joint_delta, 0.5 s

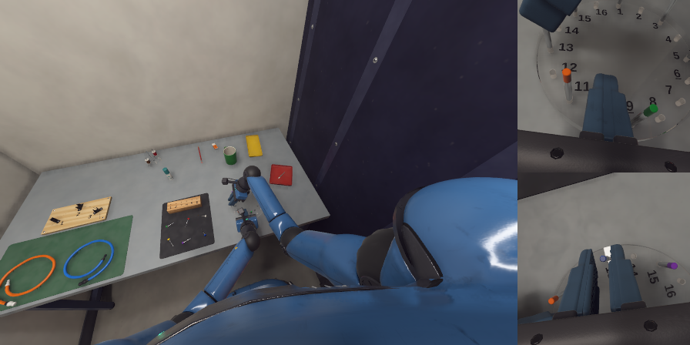R joints -11 19 78 29 -89 107, 551 -15 78, 4 50 -86, 100 -8 0, 16. L joints -50 1 83 -50 -50 -113, 491 -67 38, 83 -7 -56, -8 -100 0, 0. Torso joints 736. Base. Head -17 52. Camera 101 -22 856, 59 -18 -78, -29 -96 0

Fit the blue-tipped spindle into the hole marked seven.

R492505466500530492500 L503502492508501496500 B500500500
